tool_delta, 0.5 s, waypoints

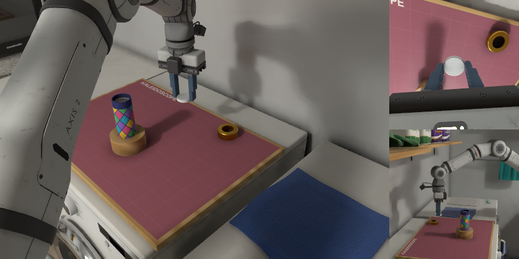R -44 448 822, 1 100 0, 88 -1 -47, 39. Base. Camera 574, -2 56 83, 100 4 0

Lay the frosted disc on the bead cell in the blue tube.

R411438435500500500494 B500500500
